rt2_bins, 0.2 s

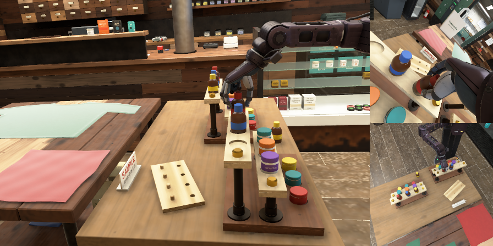R 584 -208 229, 0 0 -100, 92 40 0, 33, tips 13 15 105, 20 61 105, 5 62 105, -9 36 47, -18 35 42. Base. Camera 306 570 477, 47 -81 -34, -87 -48 -7

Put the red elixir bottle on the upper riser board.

0 128 128 125 129 129 128 196 128 128 128 128 128 128 128 128 128 128 128 128 128 128 128 128 128 128
